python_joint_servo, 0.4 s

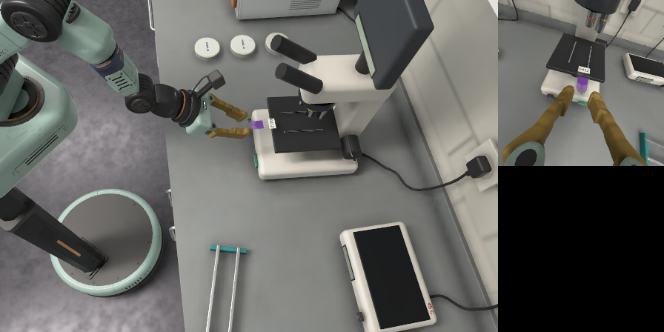R joints 61 37 121 160 34 9, 308 -365 157, 55 -61 -57, -74 -67 0, 25. Torso joints 841. Camera -58 -567 865, 38 17 -91, 57 -82 9
arm.servo_j([1.073, 0.640, 2.107, 2.790, 0.593, 0.160])
arm.gripper.move(0.025)
torso.move(0.841)

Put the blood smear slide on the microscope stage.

arm.servo_j([1.026, 0.677, 2.021, 2.805, 0.541, 0.170])
arm.gripper.move(0.022)
